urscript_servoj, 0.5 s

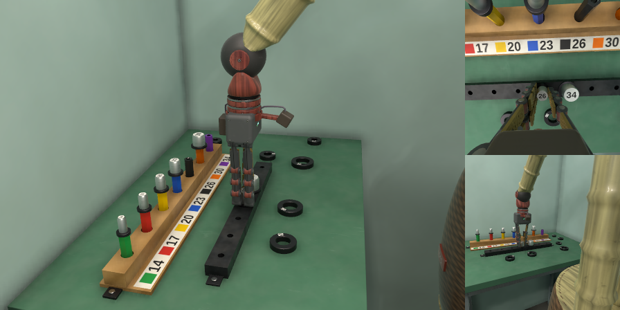R joints -4 22 25 95 1 38 3, 601 41 849, 1 1 -100, 0 -100 -1, 25. Torso joints 165. Camera 419 789 1268, 24 -88 -40, -97 -25 -3
servoj([-0.0675, 0.3822, 0.4342, 1.6510, 0.0107, 0.6617, 0.0598])
rq_move(208)
set_torso([0.165])

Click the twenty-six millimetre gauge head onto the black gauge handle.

servoj([-0.0623, 0.3567, 0.4089, 1.6444, 0.0105, 0.7181, 0.0549])
rq_move(227)
